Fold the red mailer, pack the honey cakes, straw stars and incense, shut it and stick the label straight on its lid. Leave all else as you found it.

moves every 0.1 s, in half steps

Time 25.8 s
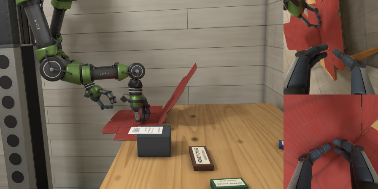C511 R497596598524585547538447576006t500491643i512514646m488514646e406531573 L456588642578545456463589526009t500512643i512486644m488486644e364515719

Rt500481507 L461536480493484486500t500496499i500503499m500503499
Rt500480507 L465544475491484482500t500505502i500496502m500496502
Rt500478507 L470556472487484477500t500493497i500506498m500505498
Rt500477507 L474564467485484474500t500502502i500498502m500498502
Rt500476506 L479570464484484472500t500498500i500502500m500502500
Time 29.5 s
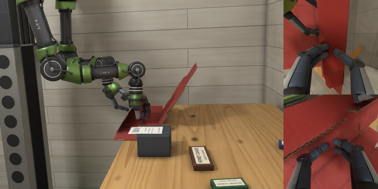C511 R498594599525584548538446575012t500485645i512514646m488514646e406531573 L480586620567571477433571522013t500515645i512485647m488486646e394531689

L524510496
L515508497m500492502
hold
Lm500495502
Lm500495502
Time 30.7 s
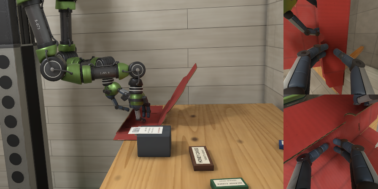C511 R498594599524584548538446575012t500485645i512514646m488514646e406531573 L478585620568570477433571522015t500515645i512485647m488481648e393531691

L413510514499500496500m500502500
L413526521499502491500m500503500
L423540539496508483500m500503499
L440542561496514479500
L465534592498526479500m500502499
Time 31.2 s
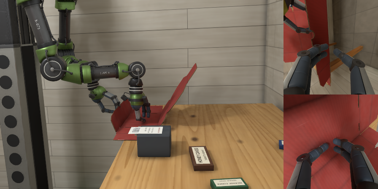C511 R498594599524584548538446575012t500485645i512514646m488514646e406531573 L461590627572564474440577523014t500515645i512485647m488484647e385526708

Rt500470505 L487520611501532483500
L505508609505534485500
L514502594505530489500
L517498580506528491500
L518498567506524491500
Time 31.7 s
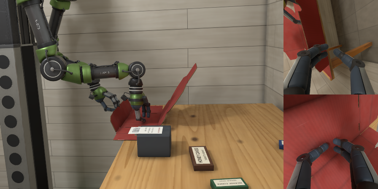C511 R498594599525585547538447576012t500485645i512514646m488514646e407531573 L460593647571557459454582535013t500515645i512485647m488485647e359518705

L515498555506520491500
L513498534
hold
hold
hold
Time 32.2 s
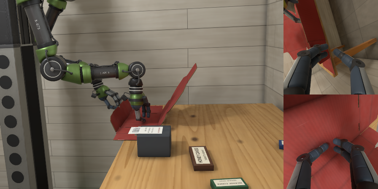C511 R498594599525584548538447575012t500485645i512514646m488514646e407531573 L462592656569555453462582542013t500515645i512485647m488485647e352517691

L502502499
hold
L508502502
L515502505
R496522498 L526500507
L536500507498500501500
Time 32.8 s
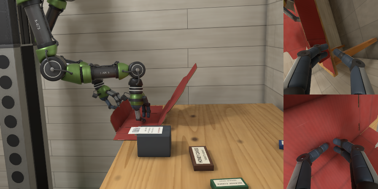C511 R498594599525585547538447576012t500485645i512514646m488514646e407531573 L464592657569555453462582542013t500515645i512485647m488485647e353518689

L543500508497500502500
L547502505496498501500
L549500501496498501500
L553500501494496502500
Rt500471505 L561500498492498503500
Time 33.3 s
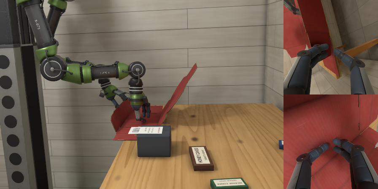C511 R498594599525585547538447576012t500485645i512514646m488514646e407531573 L474592658569554452461584539013t500515645i512485647m488486647e360522683

L569500496492500503500
L570500483493504507500
L568500469490510511500
L557500453490516514500
L546500439490524514500
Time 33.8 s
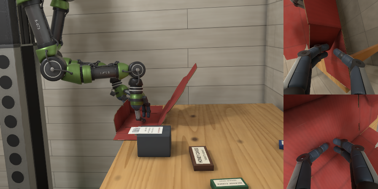C511 R498594599524585547538447576012t500485645i512514646m488514646e407531573 L488592653564554446458584535012t500515645i512487646m488486647e376528681

L529500431492534513500
L514500426495546511500
L501502428499558506500i500497500
L490500434501566502500
L482500443501572497500
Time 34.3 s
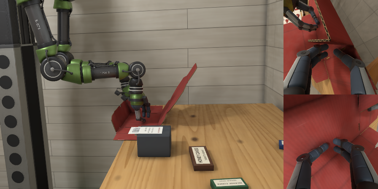C511 R498594599524585547538447576012t500485645i512514646m488514646e406531573 L490592638538556426468583546013t500515645i512485646m488486647e391532682

L475500452501574494500i500498501
L472502461502570492500i500499501
L470500469502566492500
Rt500472505 L473500477501552494500
L478500485501538494500i500501500
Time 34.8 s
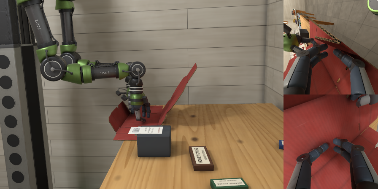C511 R498594599524585547538447576012t500485645i512514646m488514646e406531573 L483592629500556417499583556013t500515645i512484647m488486647e400532681

L494500494501512497500
Rt500472506 L507502503499488503500
L520502513500462507500i500501500
L530502524498444508500
L534500533498432508500
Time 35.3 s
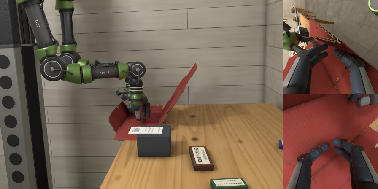C511 R498594599524585547538447576012t500486645i512514646m488514646e406531573 L485592631508556417491583555013t500515645i512485647m488486647e398532681

L532500541498426508500
Rt500471505 L525500548499424506500
L518500557499426503500
L514500565502436499500
L513498571504452495500
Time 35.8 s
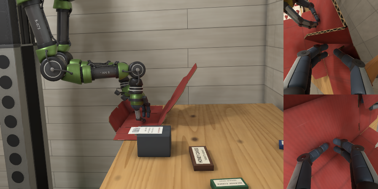C511 R498594599524585547538447576012t500485645i512514646m488514646e406531573 L491592642548556432461583541013t500515645i512485647m488486647e387531682

L524492573504480492500
Rt500470505 L543486572507510493500
L573478567508538495500
L597478561508558497500
L616480556507568500500
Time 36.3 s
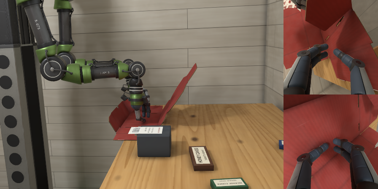C511 R498594599525585548538447575012t500485645i512514646m488514646e407531573 L502589658545556430469583547013t500515645i512485647m488486647e398532680

L624486550505570504500
L628494538503564508500
Rt500469505 L627500526502556511500
L611504506503542515500
L594508486505528518500
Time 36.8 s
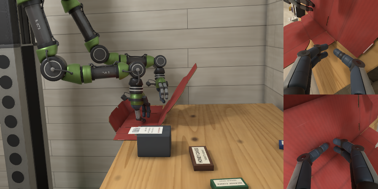C511 R498594599524585547538447576012t500485645i512514646m488514646e406531573 L528588665506558419490581557013t500515645i512485647m488486647e443523687

L577512468509516521500
L560516446513504520500
L543518427516496521500
Rt500468505 L519518427515492516500
L505514439513490508500
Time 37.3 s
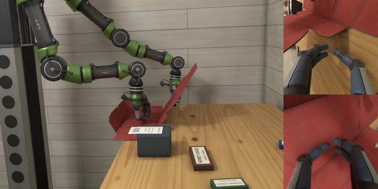C511 R498594599524585547538447576012t500485645i512514646m488514646e406531573 L540591654493564423481574564013t500515645i512485647m488486647e471503682

L497510463
hold
hold
hold
Rt500467504
hold
